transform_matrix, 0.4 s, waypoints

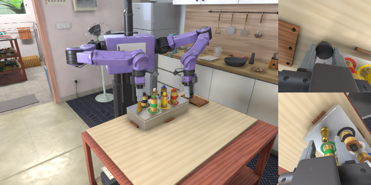R 478 -44 185, -1 0 -100, -99 16 0, 48. L 434 288 136, 12 8 -99, 52 -86 0, 40. Base. Camera 1371 -284 634, -88 24 -42, 26 97 -1
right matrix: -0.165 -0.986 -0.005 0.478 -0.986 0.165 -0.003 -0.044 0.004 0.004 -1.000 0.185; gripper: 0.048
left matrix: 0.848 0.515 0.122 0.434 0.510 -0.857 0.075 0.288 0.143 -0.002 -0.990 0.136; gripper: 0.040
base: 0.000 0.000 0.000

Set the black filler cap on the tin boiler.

right matrix: -0.165 -0.986 -0.004 0.478 -0.986 0.165 -0.003 -0.043 0.004 0.004 -1.000 0.185
left matrix: 0.737 0.669 0.096 0.364 0.662 -0.744 0.096 0.235 0.136 -0.007 -0.991 0.142; gripper: 0.001
